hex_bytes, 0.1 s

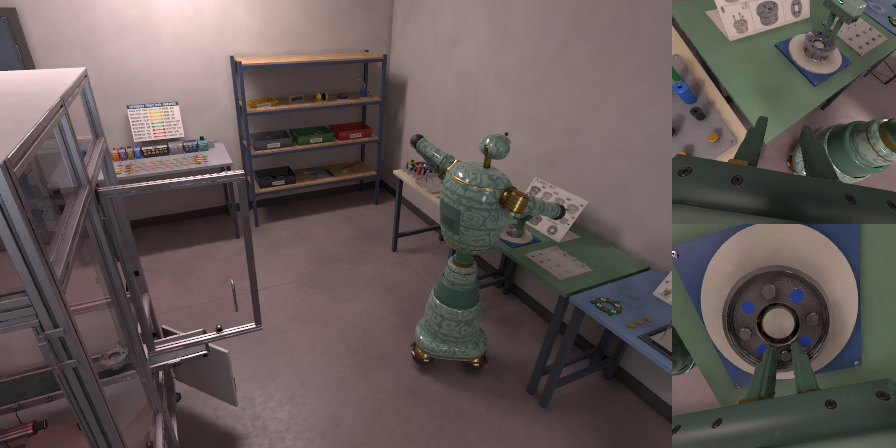R 1172 1273 2216, 0 100 0, 93 0 37, 19. L 832 1145 2515, 68 65 -34, -44 -1 -90, 40. Base. Camera 2198, 0 49 87, 100 0 0

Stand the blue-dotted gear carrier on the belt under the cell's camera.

85A7FF803800800800C0C8677F491A8937F477FA31800800800
